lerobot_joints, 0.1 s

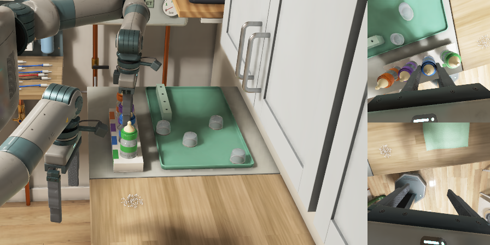R joints 92 63 -80 144 100 -96 82, 375 -282 184, 0 0 -100, 0 -100 0, 128. L joints 88 53 -90 138 -92 90 -90, 421 231 119, 0 0 -100, 10 -100 0, 49. Torso joints 772. Base. Camera 716 -1343 1052, -6 86 -51, 99 12 8
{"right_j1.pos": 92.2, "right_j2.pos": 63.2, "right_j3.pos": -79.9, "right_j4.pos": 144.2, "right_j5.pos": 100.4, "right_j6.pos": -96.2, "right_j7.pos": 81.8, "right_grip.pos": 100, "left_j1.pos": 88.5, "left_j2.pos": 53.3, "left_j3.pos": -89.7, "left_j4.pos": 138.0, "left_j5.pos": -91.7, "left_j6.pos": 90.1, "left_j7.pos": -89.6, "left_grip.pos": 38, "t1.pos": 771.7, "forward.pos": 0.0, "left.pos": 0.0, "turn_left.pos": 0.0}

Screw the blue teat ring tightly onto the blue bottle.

{"right_j1.pos": 92.2, "right_j2.pos": 63.2, "right_j3.pos": -79.9, "right_j4.pos": 144.3, "right_j5.pos": 100.3, "right_j6.pos": -96.1, "right_j7.pos": 81.8, "right_grip.pos": 100, "left_j1.pos": 88.0, "left_j2.pos": 53.4, "left_j3.pos": -89.7, "left_j4.pos": 137.9, "left_j5.pos": -92.0, "left_j6.pos": 90.1, "left_j7.pos": -128.3, "left_grip.pos": 30, "t1.pos": 771.8, "forward.pos": -0.1, "left.pos": -0.2, "turn_left.pos": 0.0}
